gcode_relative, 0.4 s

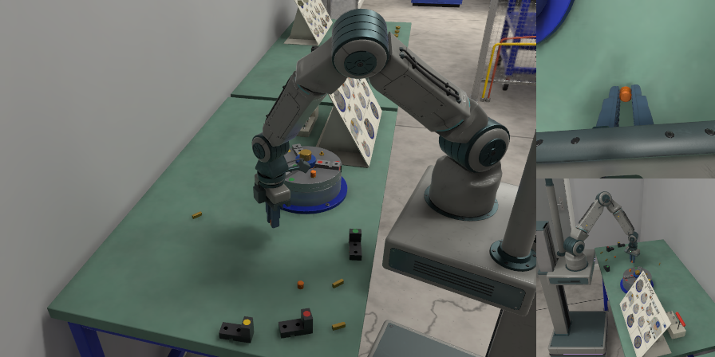R 473 179 894, 0 0 -100, -83 55 0, 14. Base. Camera -47 1029 1679, 44 -71 -55, -86 -51 -4

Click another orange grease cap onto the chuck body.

G91 G1 X29.3 Y-68.0 Z47.2 A0.0 B-0.1 C-0.5 S0.0
